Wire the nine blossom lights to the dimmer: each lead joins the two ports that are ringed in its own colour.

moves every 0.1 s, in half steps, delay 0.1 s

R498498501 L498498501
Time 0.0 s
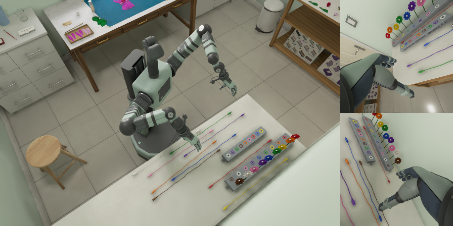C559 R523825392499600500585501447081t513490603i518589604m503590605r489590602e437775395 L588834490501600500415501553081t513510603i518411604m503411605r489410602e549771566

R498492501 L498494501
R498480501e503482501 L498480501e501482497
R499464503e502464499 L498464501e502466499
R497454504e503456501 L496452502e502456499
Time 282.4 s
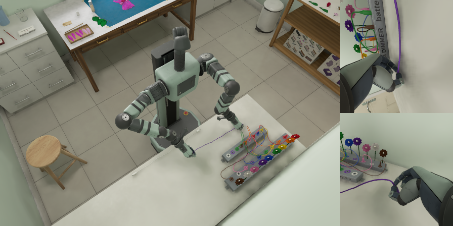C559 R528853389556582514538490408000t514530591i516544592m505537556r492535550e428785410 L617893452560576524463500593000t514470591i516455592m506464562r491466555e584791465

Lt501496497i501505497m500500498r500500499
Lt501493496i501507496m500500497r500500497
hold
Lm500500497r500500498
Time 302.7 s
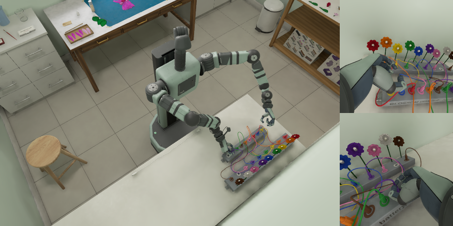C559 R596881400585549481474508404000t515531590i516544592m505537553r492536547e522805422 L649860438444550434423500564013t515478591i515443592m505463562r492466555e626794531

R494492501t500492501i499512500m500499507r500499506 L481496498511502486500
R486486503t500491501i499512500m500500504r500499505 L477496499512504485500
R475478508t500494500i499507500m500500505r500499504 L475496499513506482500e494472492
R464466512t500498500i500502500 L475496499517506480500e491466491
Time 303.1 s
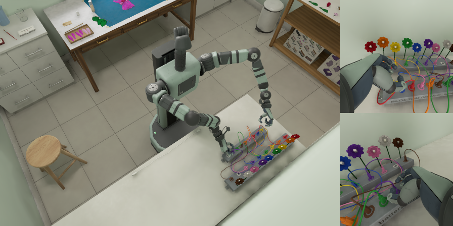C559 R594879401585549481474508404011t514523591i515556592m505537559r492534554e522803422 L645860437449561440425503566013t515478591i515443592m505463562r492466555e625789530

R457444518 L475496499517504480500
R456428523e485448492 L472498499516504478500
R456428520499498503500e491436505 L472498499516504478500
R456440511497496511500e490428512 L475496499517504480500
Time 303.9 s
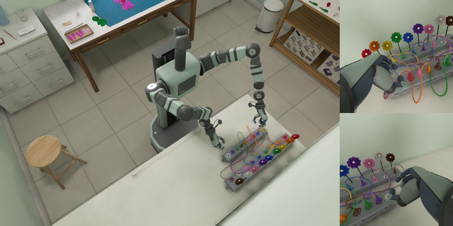C559 R575860401577562485480501402012t514522591i515557592m505537563r492534555e512782417 L636861437469587461432508573013t515478591i515443592m505463562r492466555e619773522

R443512455492486533500 L472498499514506479500
R443510455492486533500 L473498500515506481500
R443510455493486535500 L473498500517504480500
R445512454493486535500 L474498498517504480500
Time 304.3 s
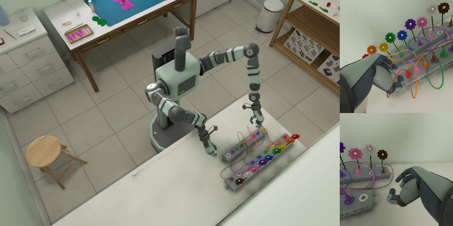C559 R562864391560579487491491401012t514522591i515557592m505537563r492534555e501775412 L631861437482594473436510576013t515478591i515443592m505463562r492466555e614766516

R442512453492488533500 L474500498517504480500
R442512453492488533500 L472500499516504478500
R443512455493486535500 L472498499516504478500
R445512454493486535500 L474498498517506480500
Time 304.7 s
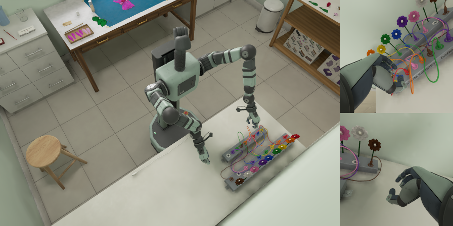C559 R549867380539591488504485401012t514522591i515557592m505537563r492534555e492772409 L626861437497599485440510579013t515478591i515443592m505463562r492466555e606760507

R445512454492488533500 L474500498515506481500
R445512454492488533500 L474502498515504481500
R446512456492486533500 L472502499517504480500
R444514457493486535500 L473500500517504480500
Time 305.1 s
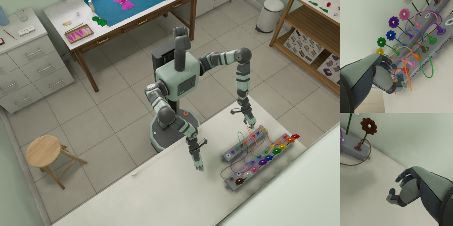C559 R536870370515598486518483403012t514522591i515557592m505537563r492534555e487770408 L621862437511599497445509583013t515478591i515443592m505463562r492466555e597756497

R443512455493488535500e492508493 L475500499516504478500
R446512456492488533500 L475500499516504478500
R444514457492486533500 L475502499517506480500
R447514458492486533500 L475502499517506480500
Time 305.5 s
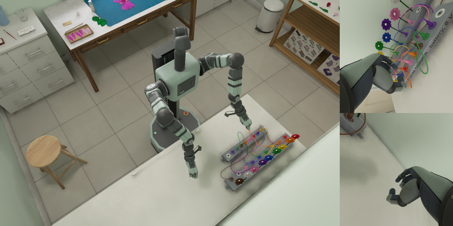C559 R523874360492598481533485407012t514522591i515557592m505537563r492534555e485771407 L615862437527596509449507586013t515478591i515443592m505463562r492466555e584755487

R447514458493488535500 L475502499515504481500
R446514456493488535500 L475502499514504479500
R446514456492486533500 L476502501516504478500e463518467
R445516459492486533500 L476502501517504480500e479522473
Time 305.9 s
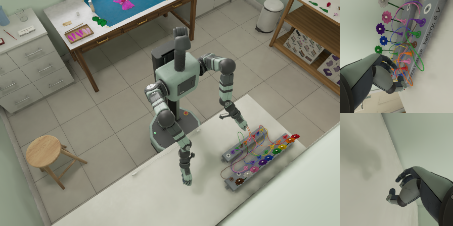C559 R510877349469591474545490411012t514522591i515557592m505537563r492534555e486774406 L611862436542589518453504588013t515478591i515443592m505463562r492466555e572757478

R448514460492488533500 L478502500515504481500e485522476
R451514462492488531500 L480502501512504485500e489522479
R459510469493490526500 L485502501510502488500e491520482
R471506479496494518500 L490500503507502492500e494516488
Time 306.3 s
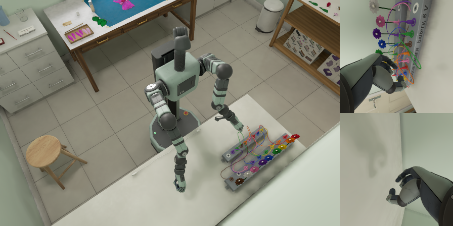C559 R498881340451580465556498417012t514522591i515557592m505537563r492534555e489779405 L606863436554580526456501590013t515478591i515443592m505463562r492466555e568761473

R485502492497496508500 L495500503504502495500e499510494
hold
hold
hold
